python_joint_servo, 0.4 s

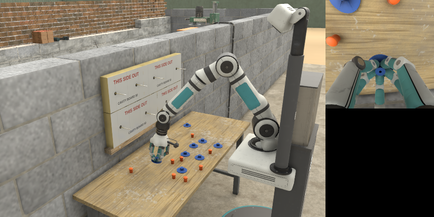R joints -20 27 110 5 32 -21, 567 199 75, 15 11 -98, 78 60 19, 14, tips 0 -15 146, 15 -5 146, 9 13 146, -9 12 146, -13 -5 146. Torso joints 453. Base. Camera -205 1345 882, 50 -79 -35, -85 -53 -2
arm.servo_j([-0.352, 0.479, 1.925, 0.088, 0.556, -0.375])
arm.gripper.move(0.014)
arm.move_thumb(0.000, -0.015, 0.146)
arm.move_index(0.015, -0.005, 0.146)
arm.move_middle(0.009, 0.013, 0.146)
arm.move_ring(-0.009, 0.012, 0.146)
arm.move_little(-0.013, -0.005, 0.146)
torso.move(0.453)
base.move(0.000, 0.000, 0.000)

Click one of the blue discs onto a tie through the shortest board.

arm.servo_j([-0.354, 0.312, 2.064, 0.263, 0.275, -0.586])
arm.gripper.move(0.000)
arm.move_thumb(0.000, -0.006, 0.141)
arm.move_index(0.002, 0.000, 0.139)
arm.move_middle(0.001, 0.001, 0.138)
arm.move_ring(-0.002, 0.002, 0.139)
arm.move_little(-0.001, -0.001, 0.139)
